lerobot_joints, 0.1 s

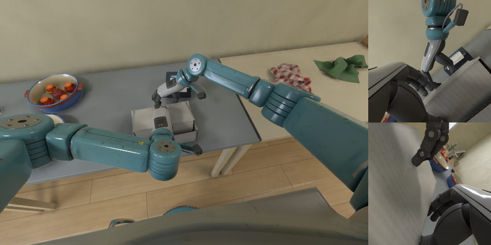R joints 66 16 -67 61 93 -55 -64, 562 -13 73, 14 12 -98, 1 99 12, 40, tips 16 20 124, 21 74 125, 4 75 125. L joints 70 12 -105 117 -1 -109 106, 433 6 120, 44 3 -90, -90 -6 -44, 55, tips 15 -12 125, 21 -82 126, 4 -82 125. Torso joints 330. Base. Camera 130 -12 573, 54 -10 -83, -17 -98 0
{"right_j1.pos": 65.7, "right_j2.pos": 16.1, "right_j3.pos": -67.5, "right_j4.pos": 60.6, "right_j5.pos": 92.5, "right_j6.pos": -54.7, "right_j7.pos": -64.1, "right_grip.pos": 41, "right_thumb_x.pos": 15.6, "right_thumb_y.pos": 19.9, "right_thumb_z.pos": 123.9, "right_index_x.pos": 21.2, "right_index_y.pos": 74.4, "right_index_z.pos": 125.4, "right_middle_x.pos": 3.6, "right_middle_y.pos": 74.8, "right_middle_z.pos": 124.9, "left_j1.pos": 70.2, "left_j2.pos": 12.0, "left_j3.pos": -105.0, "left_j4.pos": 117.2, "left_j5.pos": -1.2, "left_j6.pos": -108.6, "left_j7.pos": 106.2, "left_grip.pos": 57, "left_thumb_x.pos": 15.3, "left_thumb_y.pos": -12.1, "left_thumb_z.pos": 124.7, "left_index_x.pos": 21.4, "left_index_y.pos": -81.7, "left_index_z.pos": 125.6, "left_middle_x.pos": 3.8, "left_middle_y.pos": -81.6, "left_middle_z.pos": 125.3, "t1.pos": 329.5, "forward.pos": 0.0, "left.pos": 0.0, "turn_left.pos": 0.0}

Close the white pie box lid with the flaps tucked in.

{"right_j1.pos": 65.5, "right_j2.pos": 16.2, "right_j3.pos": -67.2, "right_j4.pos": 60.5, "right_j5.pos": 92.6, "right_j6.pos": -54.5, "right_j7.pos": -64.2, "right_grip.pos": 40, "right_thumb_x.pos": 20.3, "right_thumb_y.pos": 20.8, "right_thumb_z.pos": 123.8, "right_index_x.pos": 22.4, "right_index_y.pos": 73.7, "right_index_z.pos": 125.3, "right_middle_x.pos": 3.6, "right_middle_y.pos": 74.9, "right_middle_z.pos": 124.9, "left_j1.pos": 69.6, "left_j2.pos": 13.4, "left_j3.pos": -100.2, "left_j4.pos": 117.3, "left_j5.pos": 6.2, "left_j6.pos": -105.9, "left_j7.pos": 103.4, "left_grip.pos": 54, "left_thumb_x.pos": 15.4, "left_thumb_y.pos": -15.0, "left_thumb_z.pos": 124.9, "left_index_x.pos": 21.4, "left_index_y.pos": -82.4, "left_index_z.pos": 125.1, "left_middle_x.pos": 3.8, "left_middle_y.pos": -81.4, "left_middle_z.pos": 124.7, "t1.pos": 329.4, "forward.pos": 0.0, "left.pos": -0.1, "turn_left.pos": 0.0}
